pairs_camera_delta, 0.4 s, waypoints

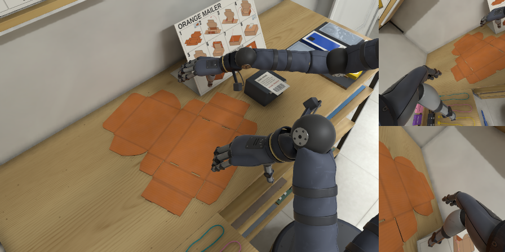R 23 -165 1303, -35 33 88, -94 -15 -32, 96, tips 15 -12 123, 21 106 124, 4 106 125, -13 107 122, -28 104 102. L 125 96 786, 0 65 76, 89 34 -29, 96, tips 15 12 123, 21 -106 124, 4 -106 125, -12 -107 122, -28 -104 102. Base. Camera 1855, 0 -65 -76

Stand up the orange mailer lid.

R: position x=+0 y=+1 z=+1 rotation rx=-0.1 ry=+0.1 rz=+0.1 grip=-1 thumb thumb_x=+0 thumb_y=+5 thumb_z=+1 index index_x=+0 index_y=-4 index_z=+1 middle middle_x=+0 middle_y=-5 middle_z=+0 ring ring_x=+0 ring_y=-5 ring_z=+0 little little_x=+0 little_y=-3 little_z=+2 | L: position x=-10 y=+0 z=+11 rotation rx=+0.3 ry=-0.2 rz=+0.5 grip=-1 thumb thumb_x=+0 thumb_y=-4 thumb_z=+1 index index_x=+0 index_y=+4 index_z=+1 middle middle_x=+0 middle_y=+5 middle_z=+0 ring ring_x=+0 ring_y=+5 ring_z=+0 little little_x=+0 little_y=+3 little_z=+2 | base forward=+0 left=+0 turn_left=+0.0
